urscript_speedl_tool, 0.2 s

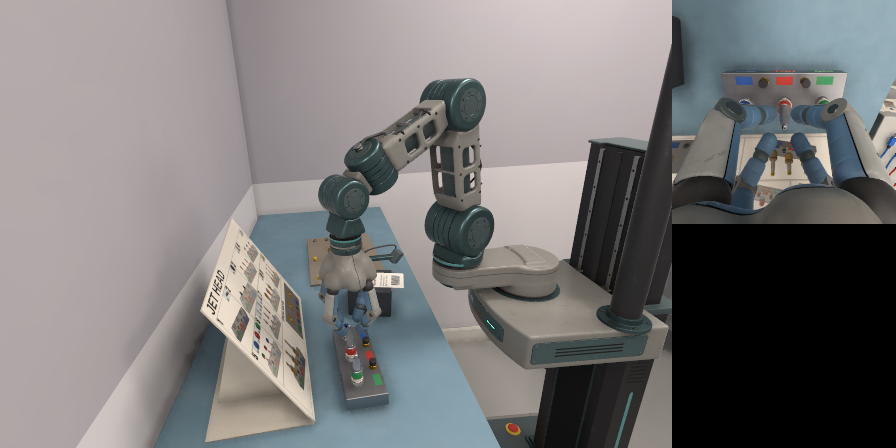R 0 447 626, -1 100 0, -61 0 -79, 32, tips 0 -25 157, 25 0 158, 0 26 158, -26 0 158. Base. Camera 568, -2 35 94, 100 6 0

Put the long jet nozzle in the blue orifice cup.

speedl(in_tool([-0.042, -0.074, -0.072, -0.02, 0.01, 0.09]), a=5)
rq_move(204)
set_thumb([0.000, 0.000, 0.000])
set_index([0.000, 0.000, 0.000])
set_middle([0.000, 0.000, 0.000])
set_ring([0.000, 0.000, 0.000])
set_base([0.000, 0.000, 0.00])
